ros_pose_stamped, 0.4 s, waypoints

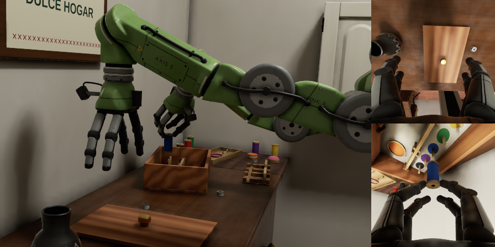R 711 -244 152, 45 -35 -82, 61 79 0, 24, tips 18 -20 147, 18 20 147, -18 15 145, -18 -13 145. L 637 245 170, 0 0 -100, 0 -100 0, 126, tips 18 74 147, 18 -74 147, -18 -74 147, -18 74 147. Base. Camera 249 1006 359, 30 -94 -14, -95 -31 5
right_pose: {position: {x: 0.7107, y: -0.2443, z: 0.1524}, orientation: {x: 0.307, y: 0.904, z: -0.098, w: 0.283}}
right_gripper: {position: 0.0244}
right_thumb: {thumb_x: 0.0183, thumb_y: -0.0201, thumb_z: 0.1466}
right_index: {index_x: 0.0184, index_y: 0.0204, index_z: 0.1471}
right_middle: {middle_x: -0.0184, middle_y: 0.0150, middle_z: 0.1453}
right_ring: {ring_x: -0.0184, ring_y: -0.0132, ring_z: 0.1449}
left_pose: {position: {x: 0.6374, y: 0.2452, z: 0.1703}, orientation: {x: 1.000, y: 0.000, z: 0.000, w: 0.000}}
left_gripper: {position: 0.1261}
left_thumb: {thumb_x: 0.0184, thumb_y: 0.0740, thumb_z: 0.1466}
left_index: {index_x: 0.0184, index_y: -0.0741, index_z: 0.1465}
left_middle: {middle_x: -0.0184, middle_y: -0.0741, middle_z: 0.1465}
left_ring: {ring_x: -0.0184, ring_y: 0.0741, ring_z: 0.1465}
base: {forward: 0.0000, left: 0.0000, turn_left: 0.000}

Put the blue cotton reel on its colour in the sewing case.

right_pose: {position: {x: 0.7119, y: -0.2418, z: 0.1344}, orientation: {x: 0.306, y: 0.903, z: -0.096, w: 0.285}}
right_gripper: {position: 0.0104}
right_thumb: {thumb_x: 0.0183, thumb_y: -0.0151, thumb_z: 0.1452}
right_index: {index_x: 0.0184, index_y: 0.0128, index_z: 0.1451}
right_middle: {middle_x: -0.0184, middle_y: 0.0149, middle_z: 0.1453}
right_ring: {ring_x: -0.0184, ring_y: -0.0130, ring_z: 0.1447}
left_pose: {position: {x: 0.6382, y: 0.2452, z: 0.1709}, orientation: {x: 1.000, y: 0.000, z: 0.000, w: 0.000}}
base: {forward: -0.0003, left: -0.0005, turn_left: 0.000}
